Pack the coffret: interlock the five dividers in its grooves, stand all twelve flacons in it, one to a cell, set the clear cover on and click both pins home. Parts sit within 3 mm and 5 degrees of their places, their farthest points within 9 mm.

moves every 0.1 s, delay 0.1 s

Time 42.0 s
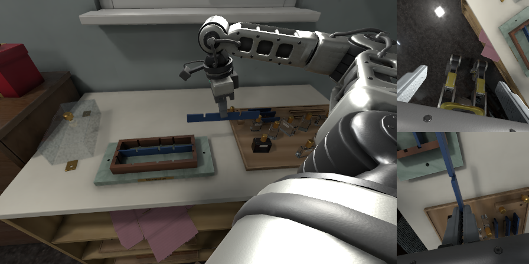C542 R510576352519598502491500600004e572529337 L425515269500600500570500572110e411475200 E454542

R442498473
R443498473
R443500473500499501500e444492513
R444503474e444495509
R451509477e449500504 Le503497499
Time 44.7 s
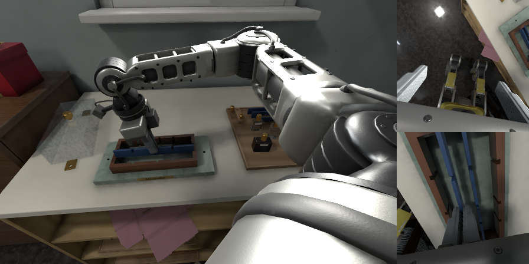C542 R469590333519598502490500600004e530531347 L425514269500600500570500572110e412474199 E454542

R500504501
R500505500
R500506500
R500506500
R500507500
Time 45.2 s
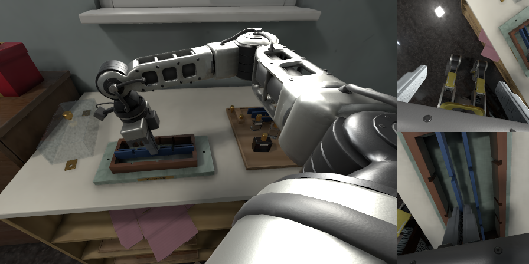C542 R469592333519598502490500600004e529532346 L425514269500600500570500572110e412474199 E454542

R500507500
R500506500
R500506500
R500506500
R500506500
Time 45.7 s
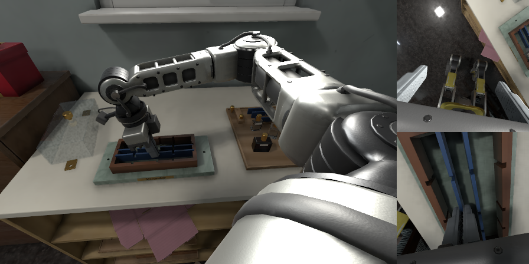C542 R469596333519598502490500600004e529533346 L425514269500600500570500572110e412474199 E454542

R500506500
R501508500
R501510500
R501512500
hold
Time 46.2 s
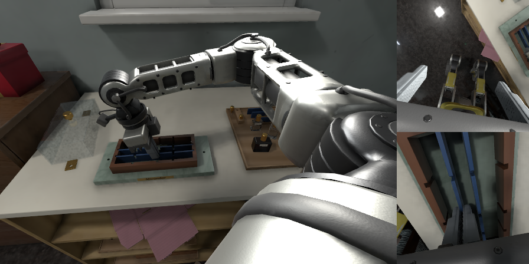C542 R469596334519598503490499600004e529534347 L425514269500600500570500572110e412474200 E454542

hold
R501513500
R501515500
R501517500
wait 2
R501510500
R501503500499500500510
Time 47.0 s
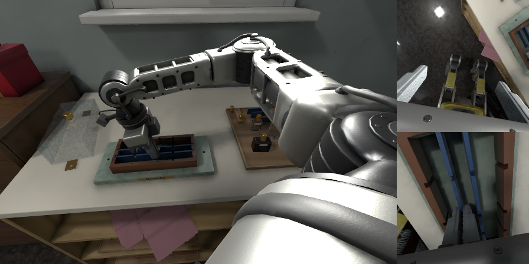C542 R469596334519598503490499600004e529534347 L425514269500600500570500572110e412474200 E454542

R501501500
hold
hold
R499498500
R499494500
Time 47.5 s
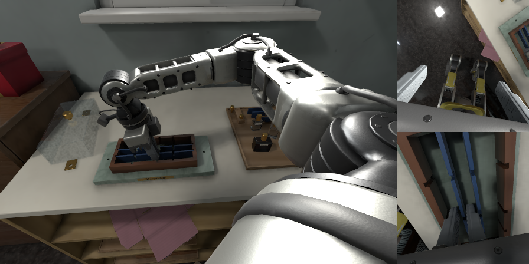C542 R469596333519598502490500600014e529534346 L425514269500600500570500572110e412474199 E454542

R501487501
R506479503
R513473507500500500526
R527474514500500501500
R541480522499500502500
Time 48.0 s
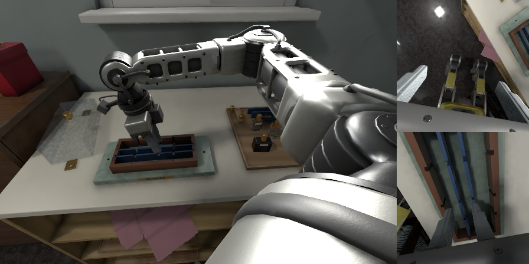C542 R478584338518598502490500600040e537529347 L425514269500600500570500572110e412474199 E454542

R550487527499500503500e559493494
R553491529500501504500
R555495529500501504500
R555497530499501503500
R555497530499501503500
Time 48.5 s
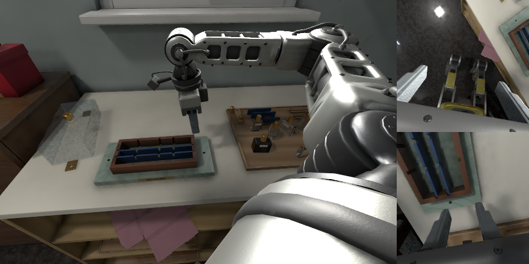C542 R506581353511599500492501600040e568530339 L425515269500600500570500572110e412474199 E454542

R556497530500501503500
R556497530500500504500
R555497530500500504500
R555498529500501503500
R554498529500501503500
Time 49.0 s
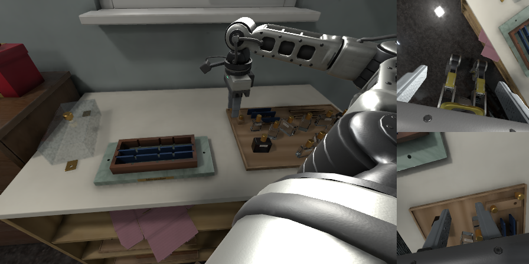C542 R536580369503600500493500600040e589531325 L425515269500600500570500572110e412474199 E454542

R550500527500501503500
R545502524500500503500
R536505520
R528507515e503504496 Le499500500
R517508509
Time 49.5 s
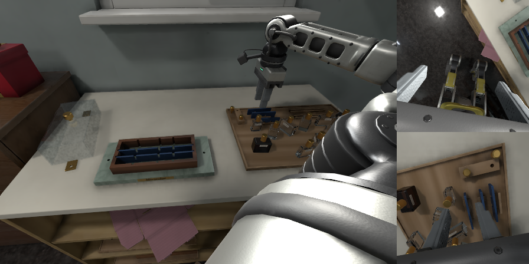C542 R556582379500600499493501600040e595532319 L425515269500600500570500572110e412474199 E454542

R508507505
R503505502
hold
hold
hold
R500505499500500500473
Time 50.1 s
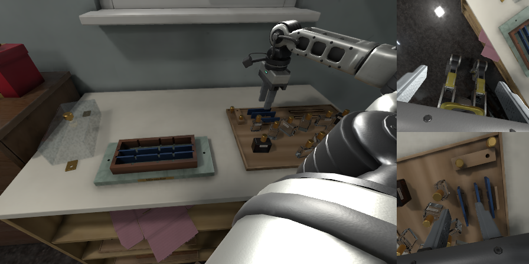C542 R558584380500600500493500600040e595533319 L425515269500600500570500572110e412474199 E454542

R499512498
R499521497
R499527496
R500528497
R500525499
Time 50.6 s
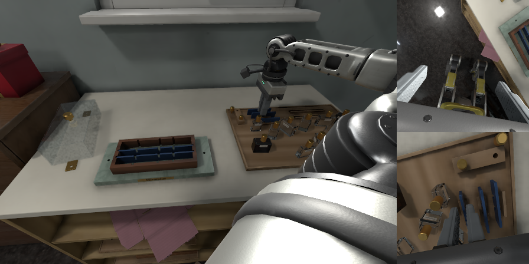C542 R557595379500600500493500600013e595533318 L425515269500600500570500572110e412474199 E454542

R500519500
R500512500
R500506500
R500503500
hold
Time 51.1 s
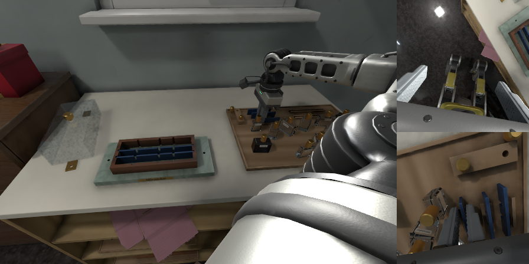C542 R557601379500600500493500600013e595532319 L425515269500600500570500572110e412474199 E454542

hold
R500500500500500500487
hold
hold
hold
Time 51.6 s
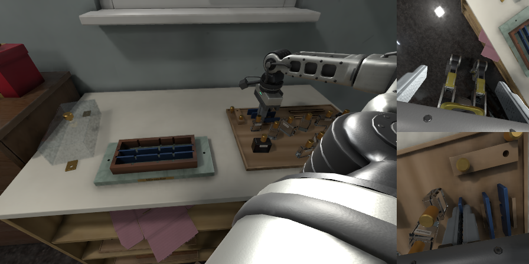C542 R557601379500600500493500600004e595532319 L425515269500600500570500572110e412474199 E454542

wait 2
R500494500
R500486500
R500475500
R499467500
R495465499
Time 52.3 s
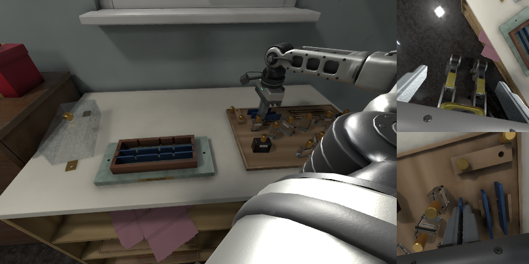C542 R557591379500600500493500600004e595532318 L425515269500600500570500572110e412474199 E454542

R489469496500501500500
R474475491500506500500
R459482486500512500500
R448489482500520500500
R443495479499526500500
